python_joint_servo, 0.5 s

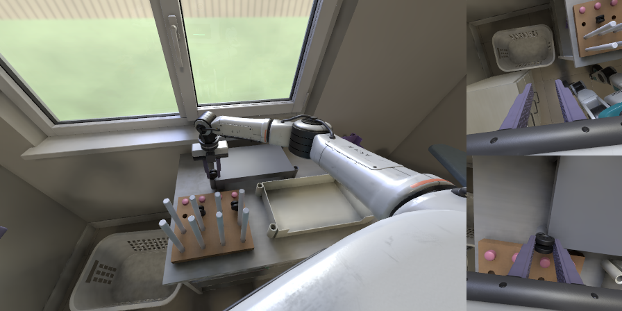R joints 74 20 -84 62 -104 83 -121, 568 -140 848, 1 0 -100, -28 -96 0, 34. L joints 115 64 -87 117 109 -104 35, 377 280 1135, 8 -3 -100, -34 -94 0, 44. Torso joints 402. Base. Head -25 44. Camera 140 -34 1376, 66 -31 -69, -42 -91 0
right.servo_j([1.286, 0.344, -1.468, 1.086, -1.815, 1.446, -2.119])
right.gripper.move(0.034)
left.servo_j([2.010, 1.123, -1.515, 2.037, 1.905, -1.811, 0.619])
left.gripper.move(0.044)
torso.move(0.402)
base.move(0.000, 0.000, 0.000)
head.move(-0.438, 0.767)

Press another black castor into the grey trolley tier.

right.servo_j([1.289, 0.354, -1.469, 1.108, -1.808, 1.451, -2.108])
right.gripper.move(0.054)
left.servo_j([2.015, 1.121, -1.513, 2.033, 1.910, -1.816, 0.619])
torso.move(0.400)
